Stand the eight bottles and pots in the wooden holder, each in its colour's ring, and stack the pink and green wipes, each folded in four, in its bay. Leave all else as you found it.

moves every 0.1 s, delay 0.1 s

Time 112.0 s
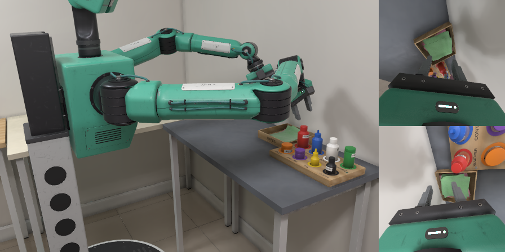C519 R603599562535590526418543462050e547556461 L580591598539588473591458493050e470533643

R486489484499503503500 L476501497501536503500
R488491486499503503500 L478501498502536503500
R488492488499502503500 L480500497502535503500
R488494489499503503500 L481500497502535502500
R489495491500503503500 L482499497502535502500
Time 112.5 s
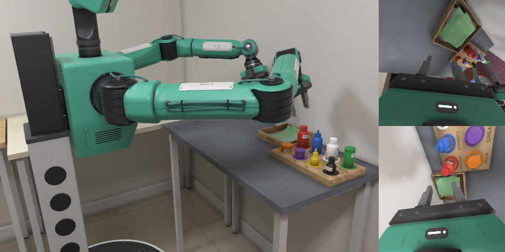C519 R597594553532592523414538466050e546554453 L568592597511590459569463438050e472541644

R489496491500503503500 L482500499502535502500e514502479
R489496492499503503500 L484499499503535501500e513500478
R489497493499503503500 L485499499503535500500
R490498493499503503500 L485500500503535500500
R490499494500503503500 L486499500503535500500
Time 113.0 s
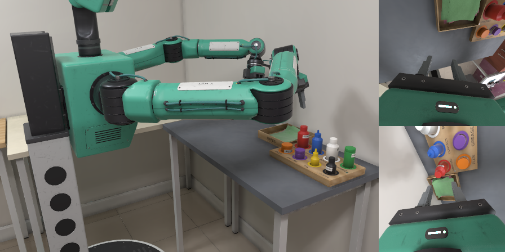C519 R592592548528594521410533471050e545553449 L560592596483592465518468407050e477542636

R490499494500503503500 L488498500503534499500
R490499494499503502500 L488499500503534499500
R490499495499503502500 L489499501503535499500
R490499496500503503500 L489500501502535498500
R490499496500503504500 L490500501502535498500
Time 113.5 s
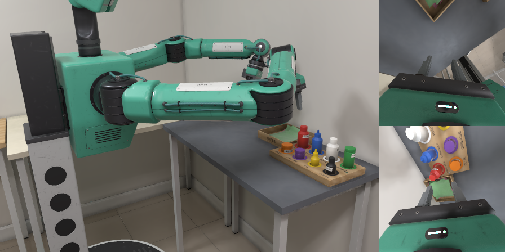C519 R587592545525595519407529476050e544553447 L554592596469594487457473414050e481540629

R490499496500503503500 L491499501502535498500
R491499496500503503500 L493498500501535498500
R491499496500503503500 L493499499501535497500
R491499497500503503500 L493500499500534497500
R490499497500503503500 L494499500500534497500
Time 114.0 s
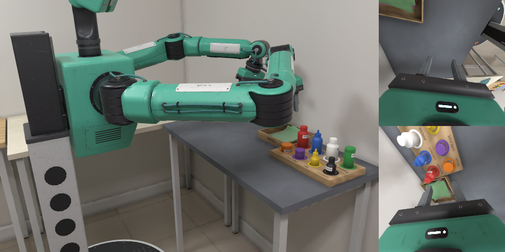C519 R583592542520596518404523482050e543553445 L550592595472596510412479457050e480537629

R491499497500503503500 L495498500500534497500e495492506
R491499498500503503500 L495499498499535497500e495492507
R491499498500503503500 L495500498499535498500
R491499498500503503500 L495499498499534498500
R491499497500503503500 L495499497498534497500
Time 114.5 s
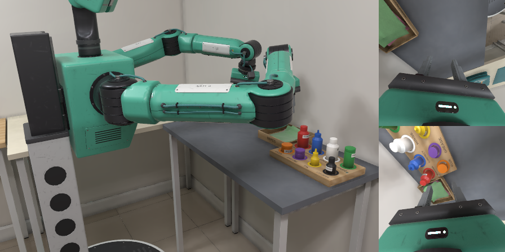C519 R578592541515597517402517487050e543553443 L548592595488597522403484520050e476533634

R491499497500503503500 L495499496498535497500
R491499498500504503500 L495499496498535498500
R491499498500504503500 L496499495497535499500
R491499498500503503500 L496500496497534499500
R491499498500503503500 L495500495497534499500
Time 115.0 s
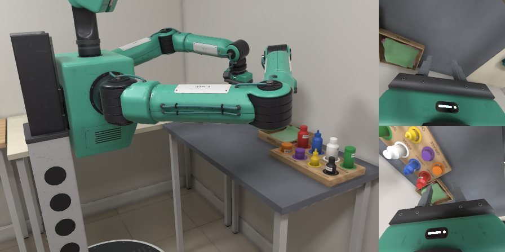C519 R574592539511598516401512494050e543553442 L546592592507598520435489575050e471532642

R491499498500503503500 L494499495497534499500
R491498498500503503500 L494499495497534500500
R491498498501503503500 L494500494497535500500
R492499499501503503500 L494499494496535500500
R492499498501503503500 L493499494497535501500
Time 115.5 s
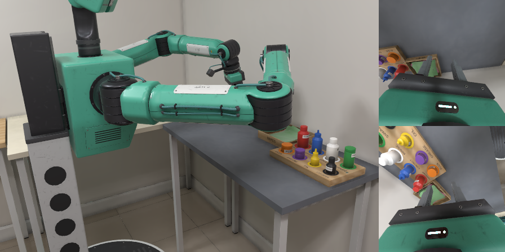C519 R570592538506598516400506499050e542554440 L544592589518598507493495600050e466536650

R492499499500503503500 L493499495497532501500
R494499499500502502500 L495500497498520501500
hold
L499499500500501500500
hold
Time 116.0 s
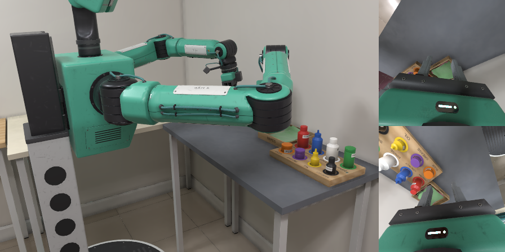C519 R567592537503599517400502503050e542554439 L542592588517598495536499593050e464540654

hold
R496499500500501501500 L496499498499512501500
R494499499500502502500 L495500497499522501500
L496500498499516500500e500504501
Le500500500
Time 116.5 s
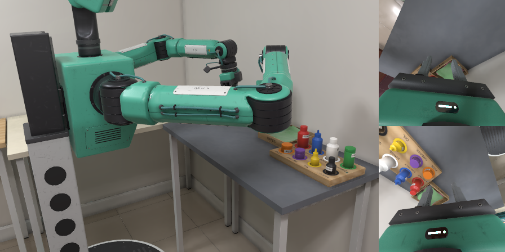C519 R567593537501599517400500505050e541554439 L541592587515598491551500586050e464541654

hold
L498499500500500500500
hold
R498498501
hold
hold
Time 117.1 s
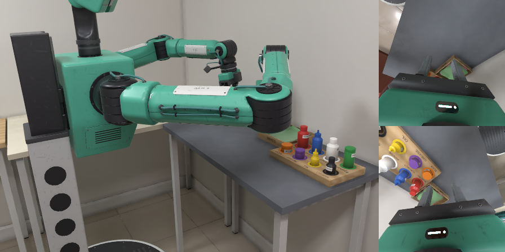C519 R566592537501599517400500505050e541554439 L541592586515598490555500584050e464541654

hold
hold
hold
hold
hold
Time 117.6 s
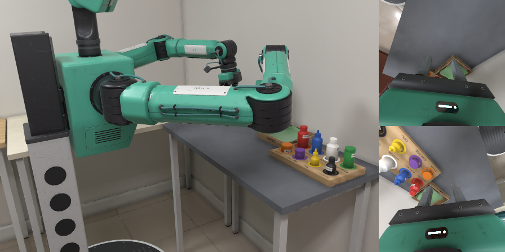C519 R566592537501599517400500505050e541554439 L541592586515598490555500584050e464541654

hold
hold
hold
hold
hold
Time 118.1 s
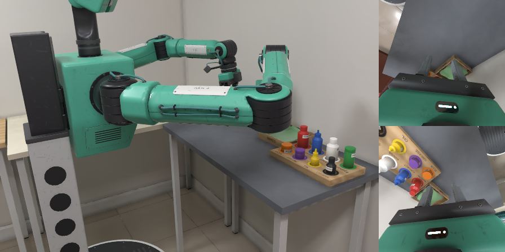C519 R566592537501599517400500505050e541554439 L541592586515598490555500584050e464541654

done
